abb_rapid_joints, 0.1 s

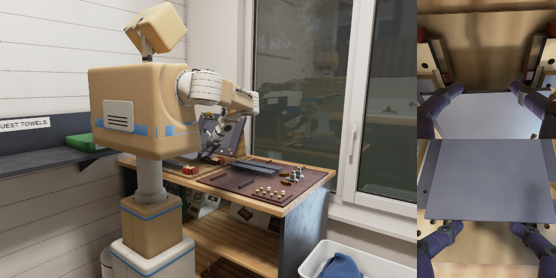R joints 79 -1 -100 62 -42 11 154, 427 100 941, -1 61 -79, 100 2 0, 60, tips 0 -38 146, 0 38 147. L joints 87 52 -100 72 -72 16 -67, 427 391 941, 0 -27 -96, 100 2 0, 60, tips 0 39 146, 0 -38 147. Torso joints 586. Base. Camera -617 -852 1310, 74 65 -19, 66 -75 0
T_ROB_R: MoveAbsJ [79.0,-1.4,-100.1,62.0,-42.3,11.4,154.4], vmax, fine, tool0;
T_ROB_R: g_MoveTo 59.7;
T_ROB_R: Set_thumb [0.0,-38.5,146.4];
T_ROB_R: Set_index [0.0,37.9,146.9];
T_ROB_L: MoveAbsJ [86.8,52.0,-99.6,72.0,-71.5,16.1,-67.5], vmax, fine, tool0;
T_ROB_L: g_MoveTo 59.9;
T_ROB_L: Set_thumb [0.0,38.5,146.4];
T_ROB_L: Set_index [0.0,-38.0,146.8];
Set_torso [586.4];
Set_base [0.0,0.0,0.0];

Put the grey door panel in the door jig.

T_ROB_R: MoveAbsJ [78.5,-5.1,-99.9,57.6,-42.1,11.8,153.8], vmax, fine, tool0;
T_ROB_R: g_MoveTo 60.9;
T_ROB_R: Set_thumb [0.0,-39.0,146.3];
T_ROB_R: Set_index [0.0,38.9,147.3];
T_ROB_L: MoveAbsJ [87.2,51.6,-100.6,68.6,-71.7,17.6,-70.7], vmax, fine, tool0;
T_ROB_L: g_MoveTo 61.1;
T_ROB_L: Set_thumb [0.0,39.5,146.4];
T_ROB_L: Set_index [0.0,-38.4,147.0];
Set_base [0.1,0.1,0.0];
